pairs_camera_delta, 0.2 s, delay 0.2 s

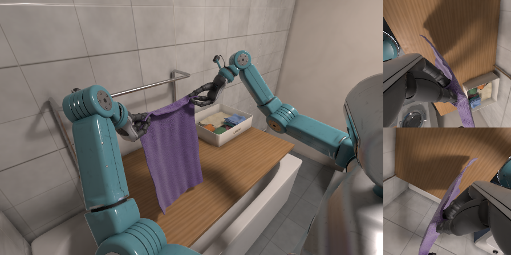R 3 -113 717, -92 28 -29, 9 84 53, 0, tips 13 37 126, 21 49 125, 4 49 126. L -147 -30 583, 34 -41 85, 2 -90 -44, 0, tips 14 -42 126, 22 -54 126, 4 -51 127. Base. Camera 762, -1 -86 -51

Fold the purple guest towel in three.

R: position x=-17 y=-12 z=+21 rotation rx=+0.1 ry=+2.2 rz=+1.3 thumb thumb_x=+4 thumb_y=+19 thumb_z=-7 index index_x=-1 index_y=-9 index_z=-4 middle middle_x=+0 middle_y=-5 middle_z=-2 | L: position x=-18 y=-11 z=+20 rotation rx=+0.6 ry=-1.5 rz=-1.1 grip=+1 thumb thumb_x=+2 thumb_y=-17 thumb_z=-6 index index_x=-1 index_y=+11 index_z=-4 middle middle_x=+1 middle_y=+7 middle_z=-3 | base forward=+0 left=+0 turn_left=+0.0
